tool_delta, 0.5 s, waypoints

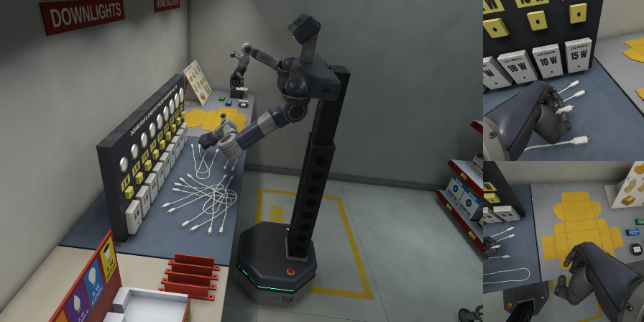R 21 548 1791, 23 82 -53, -65 53 54, 10, tips 17 29 106, 18 65 108, 6 43 75, -10 41 66, -21 39 59. L -130 806 1518, 1 88 47, 100 -3 4, 0, tips 18 -35 106, 19 -57 107, 7 -43 66, -10 -40 59, -21 -39 53. Base. Camera 850, 4 50 86, 100 -8 0

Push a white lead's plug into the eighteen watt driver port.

R500500500500500500499t500501500i499500500m500500500r499500500l500500500 L483484484505503460499t501491495i502510494m500499497r500499498l500499498
